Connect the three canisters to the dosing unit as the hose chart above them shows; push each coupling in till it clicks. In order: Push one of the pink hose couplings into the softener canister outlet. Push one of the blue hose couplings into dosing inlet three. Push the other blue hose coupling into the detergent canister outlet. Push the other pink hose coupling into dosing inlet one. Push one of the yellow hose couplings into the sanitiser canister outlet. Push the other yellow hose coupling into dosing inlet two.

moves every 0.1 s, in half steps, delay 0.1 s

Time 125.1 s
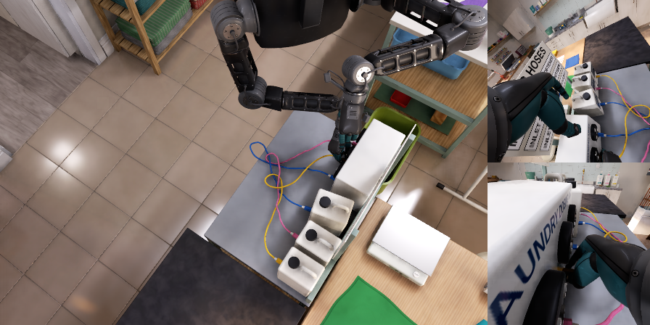C567 R578895420536587466431501428000t509538622i516561625m507545563r490543555e491852472 L561809405500600500509500600041t515492624i515415625m507457574r490460566e649759463

R485502504e477500487
R488502504
Rt507530485i505468484
hold
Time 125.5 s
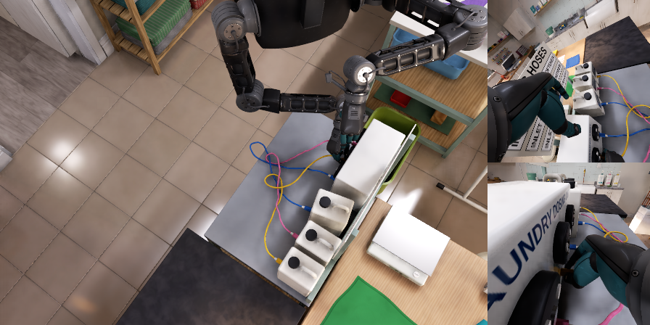C567 R578895420537586466431501427001t511537623i517560625m507545563r490543555e488852470 L561808404500600500509500600041t515492624i515415625m507457574r490460566e649759463

R491502503
Rt505524490i503476489
R493502503t501509497i500492497
R494502501t500499500i500501500
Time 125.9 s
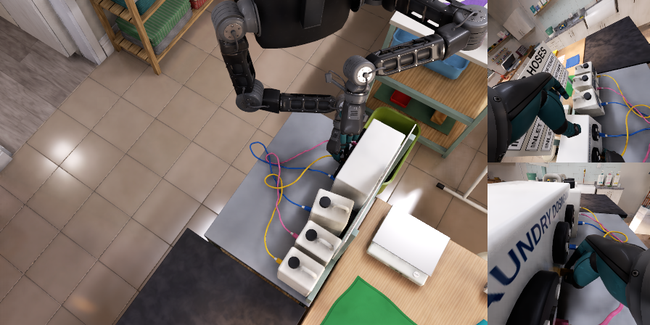C567 R578895420537586466431501427001t511536623i517560625m507545563r490543555e488852470 L561808404500600500509500600041t515492624i515415625m507457574r490460566e649759463

R494502501t500497500i500503500
Rt500496500i500505500
R497498501t502492500i499508500m500499505r500498504
R497492501t504491501i499505500m499499506r500497506
